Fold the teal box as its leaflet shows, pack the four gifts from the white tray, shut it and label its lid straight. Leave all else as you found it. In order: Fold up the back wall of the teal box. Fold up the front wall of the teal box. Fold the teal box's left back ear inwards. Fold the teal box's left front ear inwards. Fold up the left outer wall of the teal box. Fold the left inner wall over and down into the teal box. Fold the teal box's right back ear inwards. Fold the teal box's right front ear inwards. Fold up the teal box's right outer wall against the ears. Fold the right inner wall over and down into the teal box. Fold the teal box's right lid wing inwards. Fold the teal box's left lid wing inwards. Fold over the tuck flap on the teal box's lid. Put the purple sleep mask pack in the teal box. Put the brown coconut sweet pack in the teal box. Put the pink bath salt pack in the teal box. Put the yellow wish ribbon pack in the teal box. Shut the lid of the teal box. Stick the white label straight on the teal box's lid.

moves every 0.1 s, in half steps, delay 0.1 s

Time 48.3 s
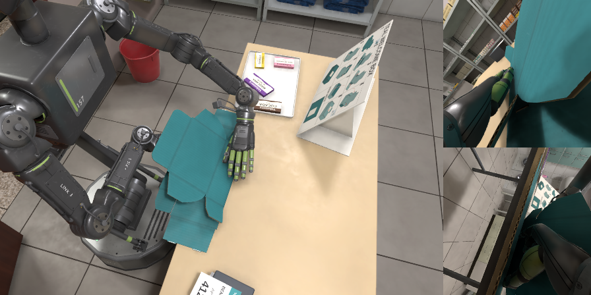C557 R485738386559546434575498566067t513490622i515601625m506544575r490540566l479539559e414712330 L517746398503597474519525595025t549392569i527357596m505347602r483355597l460376585e470694483

L482560510520506481500t523521515
Rl500499500 Lt524523516
Lt524523516
Lt524523516
hold
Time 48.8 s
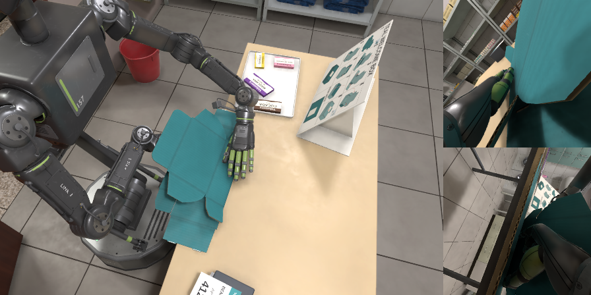C557 R485738386559546434575498566067t513490622i515601625m506544575r490540566l479539559e414712330 L517745398503597474519525595025t549392570i527357596m505347602r483355597l460376585e470694483

Rl501500500 Lt524524516
hold
Lt525524516
L481560510t525524515
Rl500501500 Lt526524515
Lt526524515
hold
Rl500500501 Lt526525516
hold
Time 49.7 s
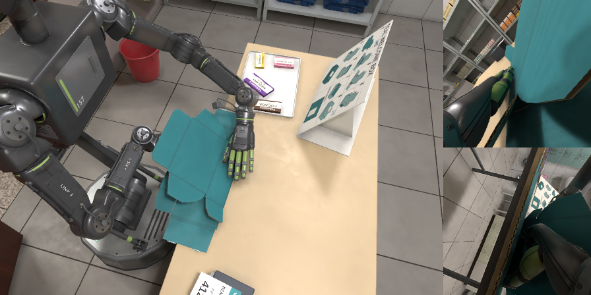C557 R485738386559547434575498566067t513490622i515601625m506544575r490540566l479539560e414712330 L517746398503597474518525595025t550392569i527357596m505347602r483355597l460376585e470694484

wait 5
Lt527526516
hold
hold
L481560510
hold
R496522495
hold
hold
hold
Ri513490502
hold
hold
Ri512490503l500500499
hold
hold
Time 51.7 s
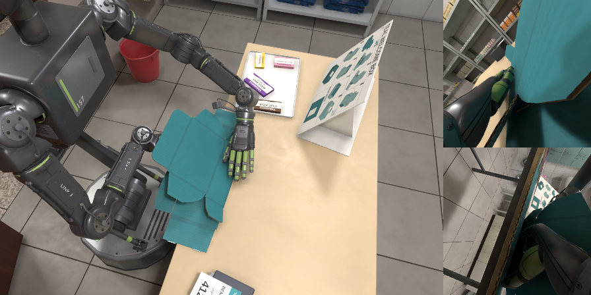C557 R486738386559547434575498566068t513490622i516601625m506544575r490540566l479539559e414712330 L517746398503597474518525595025t550392569i527357596m505347602r483355597l460376585e470694483

hold
hold
Rl500500501
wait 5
Ri511490502 L481558510
hold
hold
hold
Ri511490503
hold
hold
hold
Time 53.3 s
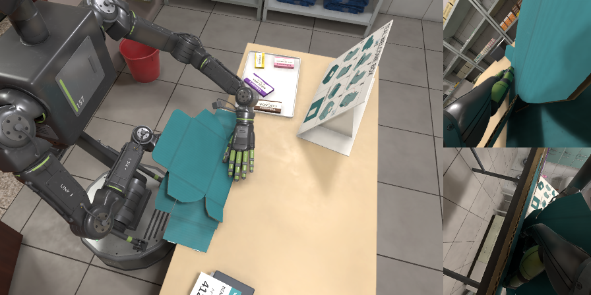C557 R486738386559547434575498566067t513490622i516600625m506544575r490540566l479539560e414712330 L517746398503597474518525595026t550392569i527357596m505347602r483355597l460376585e470694483

hold
Lt526525516
hold
hold
hold
Rl500499500 Lt525525516
hold
hold
Lt526524515
Lt525525516
Rl501501500
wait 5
Rl499500500 Lt525525516
hold
Lt525524516
Ri510491502 Lt524524517
hold
L481558510519510479500
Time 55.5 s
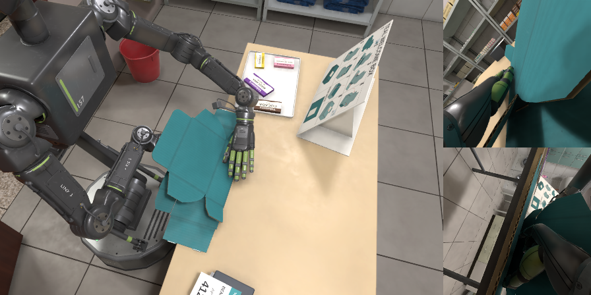C557 R486738386559547434575498566067t513490622i516600625m506544575r490540566l478539560e414712330 L517746398503597474518525595025t550392568i527357596m505347602r483355597l460376585e470694483

hold
R495522493502500514500l501500500 L487544510520510485500
R497520493506500519500 L497524508518510492500
R499520492509500522500 L509504507515510496500
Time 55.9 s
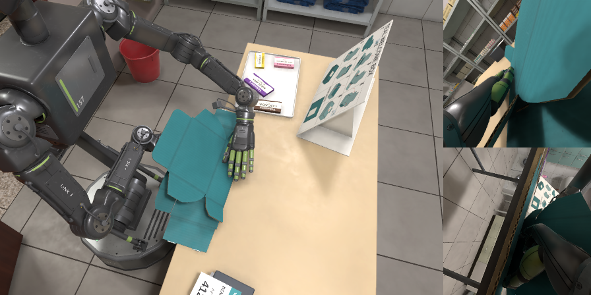C557 R485738386558549435575498566067t513490622i515601625m506544575r490540566l479539560e414712329 L517745398501597475520524595026t551393571i527357596m505347602r483355597l460376585e471693482

R498520490509500522500e505492487 L517490508514510496500t521522514
R498520490513500525500 L520486511509508496500t519521511
R500520489518500527500 L521490513503506497500t518517506
R500520489520500531500 L523496512t516513501
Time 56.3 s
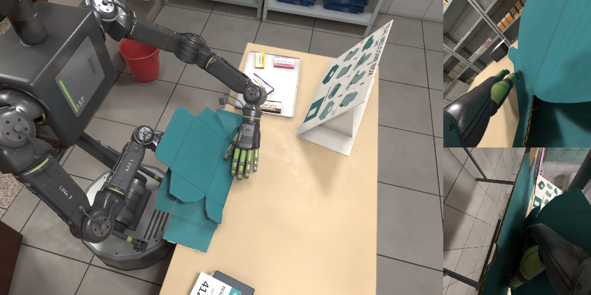C557 R486738386553562442575498566068t513490622i515601625m506544575r490540566l479539560e415711327 L521740398497598479521521595041t563407585i527357596m505347602r483355597l460376585e475690479

R501522487522500532500 L523498512498504494500t510506499
R501522487523500534500 L524500511t506503498
R501522487523502534500 L524502511497502497500t502500498
R501524487523500534500 L526502511494500496500t501499498
